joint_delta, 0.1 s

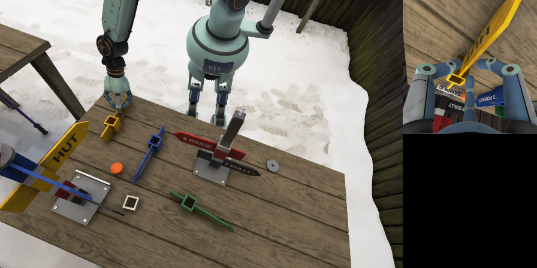R joints 55 49 104 -113 -19 -14, 325 -426 73, 30 -8 -95, 23 97 -1, 30, tips 0 -24 145, 20 12 145, -19 11 145. Torso joints 276. Base. Camera 812 -154 727, -51 11 -86, -1 99 13

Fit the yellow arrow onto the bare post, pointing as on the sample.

R494530479524501482498t500499502i502501502m498501502 B500500500
